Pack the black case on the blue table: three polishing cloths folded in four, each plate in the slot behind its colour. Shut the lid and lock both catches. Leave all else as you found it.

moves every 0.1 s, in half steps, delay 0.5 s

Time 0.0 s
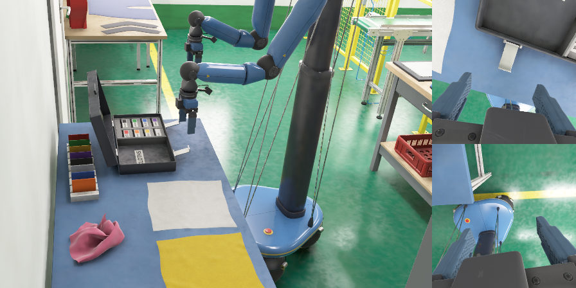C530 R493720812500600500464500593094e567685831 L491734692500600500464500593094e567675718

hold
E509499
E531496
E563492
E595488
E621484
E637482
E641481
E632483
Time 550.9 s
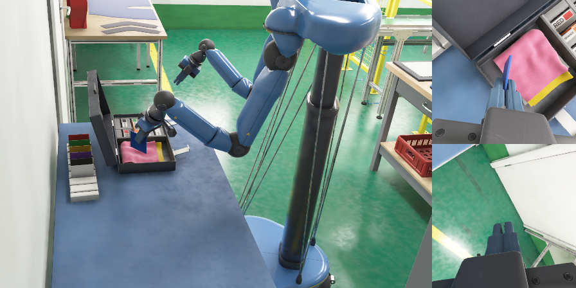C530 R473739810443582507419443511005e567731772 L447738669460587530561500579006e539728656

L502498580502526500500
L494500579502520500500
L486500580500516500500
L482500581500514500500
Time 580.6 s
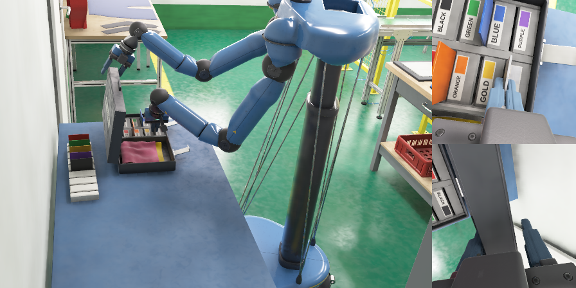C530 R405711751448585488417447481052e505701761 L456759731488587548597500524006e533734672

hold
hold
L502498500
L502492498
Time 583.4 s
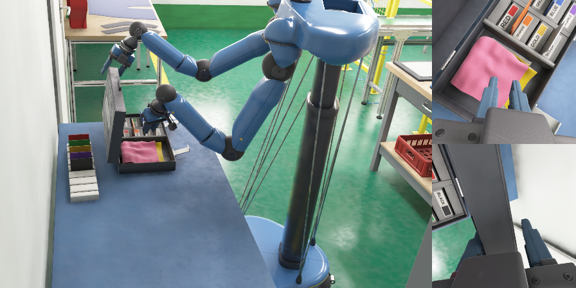C530 R405711751449585488417447481052e505701761 L453739688469587539579500561020e535736661

L486498409500470500500
L487500413500470500500
L491500427498474500500
L491498447498482500500
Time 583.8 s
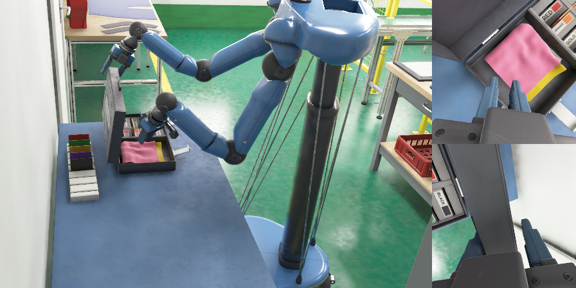C530 R405711751449585488417447481052e505701761 L450739668461586532563500578020e537736656

R504500501 L490498471498488500500
R510500503 L486500488500490500500
R519500504 L481500494500490500500
R525500507 L479498495500488500500
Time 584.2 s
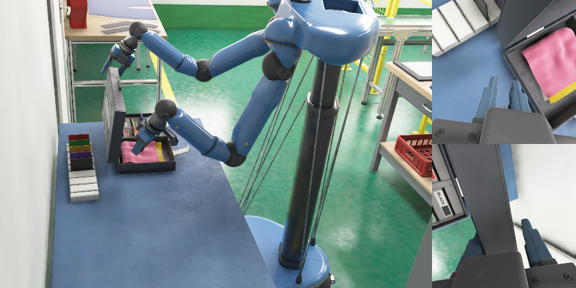C530 R405711751449585488417447481052e505701761 L447739648455587522543500590020e536736651

R535502508500500502500 L477498495500486500500
R544506511 L475500495498486500500
R548510512499500504500 L477500495498486500500
R550514512497500508500 L477498493500486500500
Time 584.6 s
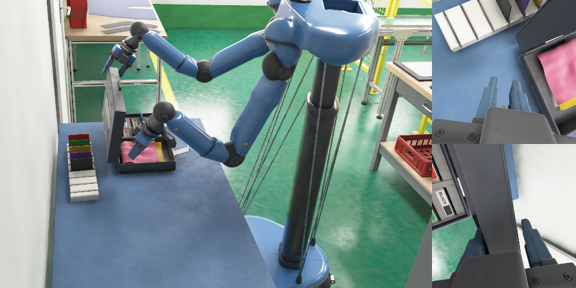C530 R407712751449585488417447481052e505702761 L444739642453587517534500594020e535735649

R552516512498500512500 L477498493500486500500
R550518512496500515500 L477500495500486500500
R548522512496500517500 L475498495500486502500
R546524510496500519500 L475498493500486502500
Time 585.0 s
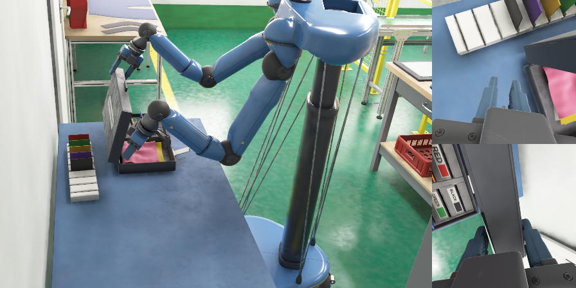C530 R415712753447584488418446481052e510708762 L439739641452587512524500597020e531734649

R544528511496500519500 L477500493500486500500
R542532511496500517500 L477500493500486500500
R541534509496500517500 L477500493500488500500
R537536509494500519500 L475500495500488500500
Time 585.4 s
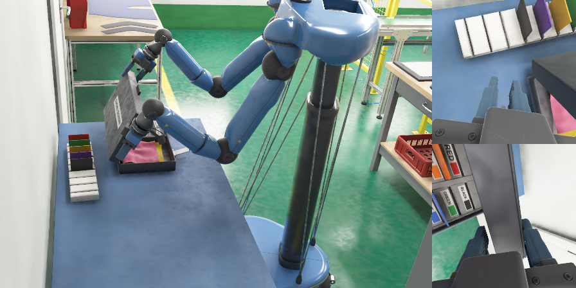C530 R426715755438577486425437483052e522720764 L433739639451587507513500599020e528733649

R533538508495500521500 L475498493500486500500
R531542508495500523500 L477498493500486500500
R529542508495500525500 L477500493498486500500
R529540508493500525500 L475500493498486500500
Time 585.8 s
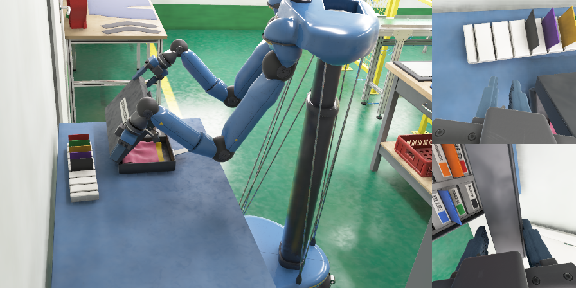C530 R438722758426566483436424485052e543733766 L428739637450587501502500600020e524730650

R527542505493500525500 L477500495500486500500
R525542505495500525500 L479498495500486500500
R523540503495500525500 L481498494500490502500
R519538504495500523500 L484500498500492502500
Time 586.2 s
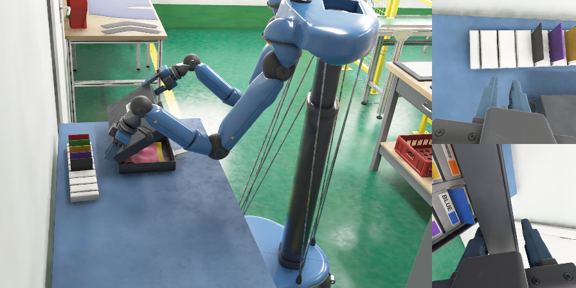C530 R444730760417553481449415488052e559739766 L423739636450587496492500600020e520729650

R515532504496502517500 L486502514500494500500
R510524503498502512500 L484502534500496500500
R506516501497500510500 L477504553500494500500
R502510504 L470506564500494500500
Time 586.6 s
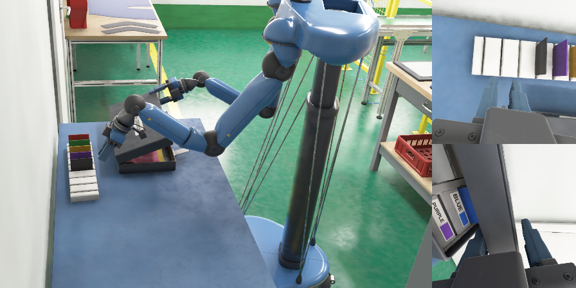C530 R450739761409535479466406492052e578741765 L417739635451587491482500598020e516726650

L465516561500494500500
R500500500 L462530549
L466532535500498500500
L474528521500498500500
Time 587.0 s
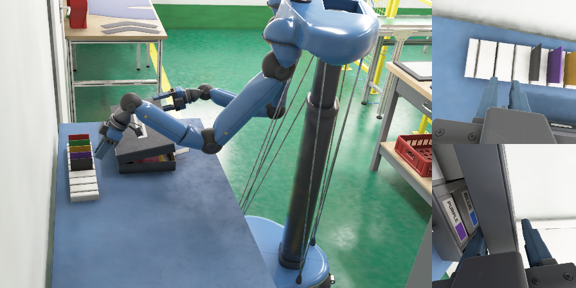C530 R453746761405523479478403495052e587741764 L414740640451587489477500597020e514725652

L485514508
L496504502
hold
hold
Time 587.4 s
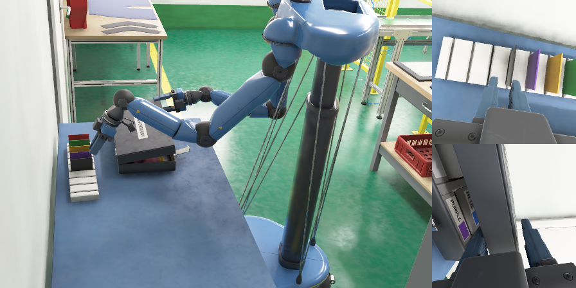C530 R453747762405522478479402495052e588741764 L405746653452587487474500596020e509721659

L494514497
L483528494
L479536493
L479538493
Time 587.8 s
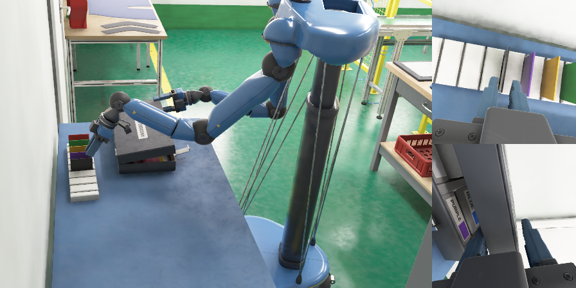C530 R453747762405522478479402495052e588741764 L403748654452587486473500596020e508720660

L481536494
L483530496
L492516497
hold
